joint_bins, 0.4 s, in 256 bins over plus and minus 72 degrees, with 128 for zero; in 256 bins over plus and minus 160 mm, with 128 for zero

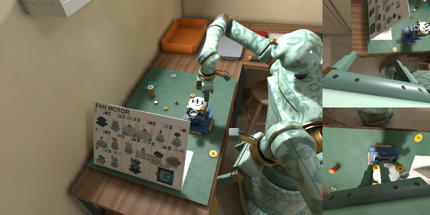R joints 132 27 -98 109 -99 106 -135, 453 -80 995, 0 -1 -100, -1 100 -1, 19. L joints 140 83 -75 122 -108 124 -26, 401 340 1135, 43 -26 -86, -50 -87 1, 110. Torso joints 201. Base. Camera 506 686 1728, 15 -68 -72, -99 -10 -11

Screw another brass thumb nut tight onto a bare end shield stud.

125 129 131 128 125 131 197 1 128 128 128 128 128 128 128 255 128 128 128 128
